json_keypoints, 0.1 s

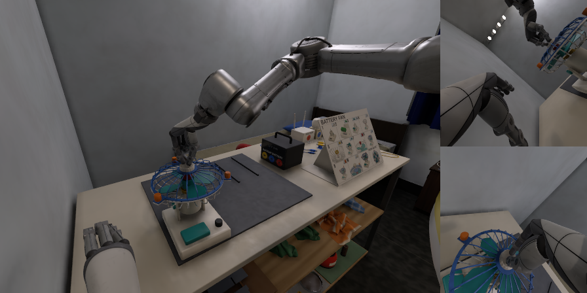R 629 -14 240, 1 1 -100, 98 21 1, 0, tips 17 40 133, 18 59 134, 7 47 80, -11 44 71. L 542 256 157, 81 -3 -59, -56 29 -78, 104, tips 9 10 133, 25 -112 135, 7 -113 135, -11 -113 131. Base. Camera 210 315 507, 60 -69 -39, -76 -65 -1
{"right": {"points": [627.5, -15.2, 359.7, 619.0, -16.0, 239.6, 638.6, -11.8, 239.8], "thumb": [16.9, 39.7, 133.0], "index": [17.6, 59.2, 134.3], "middle": [6.8, 47.2, 80.2], "ring": [-10.9, 43.6, 71.4]}, "left": {"points": [445.3, 259.1, 227.5, 507.8, 273.6, 108.8, 576.8, 238.3, 205.2], "thumb": [8.8, 9.9, 133.1], "index": [24.9, -112.4, 134.9], "middle": [6.5, -112.6, 135.3], "ring": [-11.4, -113.2, 131.3]}, "base": [0.0, 0.0, 0.000]}

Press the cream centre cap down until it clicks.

{"right": {"points": [628.1, -15.8, 343.0, 612.9, -18.7, 223.0, 643.0, -12.3, 223.0], "thumb": [14.9, 30.7, 135.1], "index": [15.6, 71.2, 136.3], "middle": [6.8, 47.1, 80.5], "ring": [-10.8, 43.6, 71.7]}, "left": {"points": [446.7, 259.3, 227.2, 509.1, 273.8, 108.3, 578.2, 238.5, 204.7], "middle": [6.5, -112.5, 135.3]}}
